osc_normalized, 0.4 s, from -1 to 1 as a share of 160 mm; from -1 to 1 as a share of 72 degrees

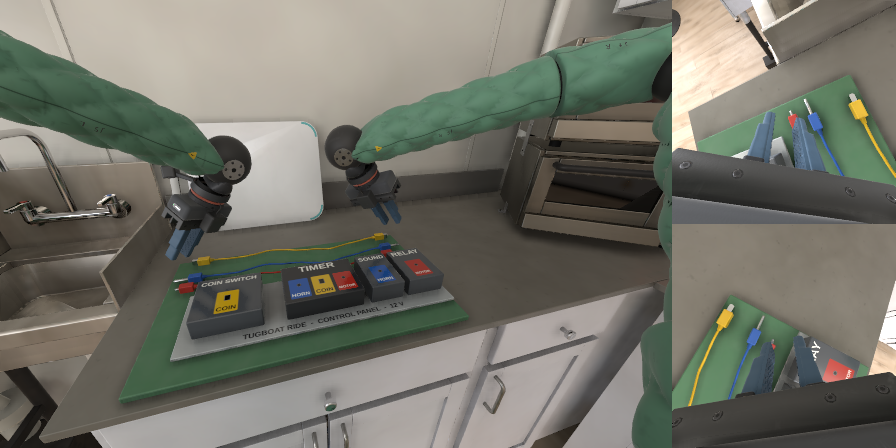R 642 -356 124, -3 -56 -83, -79 -50 37, 24. L 671 106 111, 3 56 -83, 74 -58 -36, 22. Camera 148 -35 388, 84 -31 -44, -34 -94 0

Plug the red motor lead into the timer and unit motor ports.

[0.000, 0.025, -0.215, -0.073, -0.269, -0.356, 0.56, 0.000, 0.015, -0.155, 0.052, -0.268, 0.353, 0.59]
